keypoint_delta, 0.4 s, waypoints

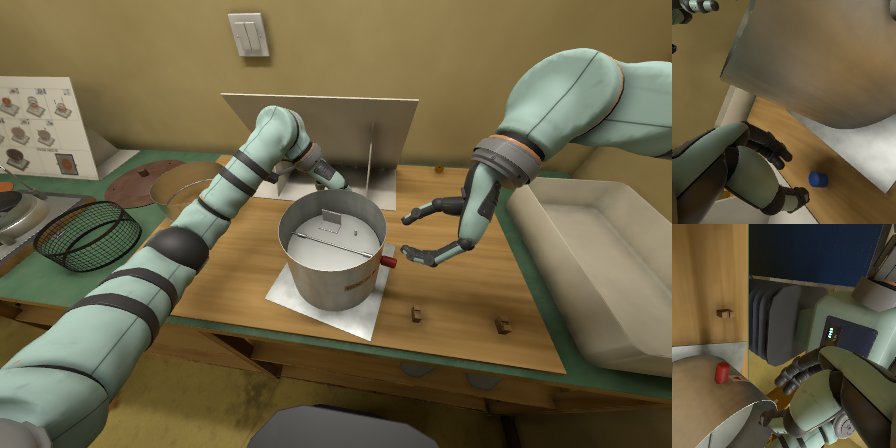R 97 244 194, -74 62 26, -4 34 -94, 30, tips 13 18 105, 18 61 106, 3 61 106. L -12 372 405, 10 97 22, -90 -1 44, 33, tips 13 -17 104, 18 -62 105, 3 -62 105. Base. Head 8 36. Camera 446, -2 75 66, 100 3 0

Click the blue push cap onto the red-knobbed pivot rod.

R500500500500498504500502496t500500500i500500500m500500500 L500504498506499502505498500t500499500i500500500m500500500 B500500500
